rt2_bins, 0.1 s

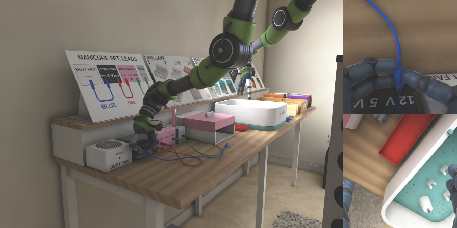R 657 -248 203, 5 0 -100, 92 -39 5, 126, tips 0 -75 146, 12 74 147, -12 74 147. L 442 453 30, -3 6 -100, -32 94 6, 6, tips 0 10 128, 12 -12 131, -12 -12 131. Base. Camera -458 824 355, 86 -47 -17, -48 -88 0

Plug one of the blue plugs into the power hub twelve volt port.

0 128 128 128 128 128 128 0 128 128 128 128 128 128 128 128 128 129 128 129 128 128 128 255 128 127 127 128 128 127 128 130 127 128 128 128
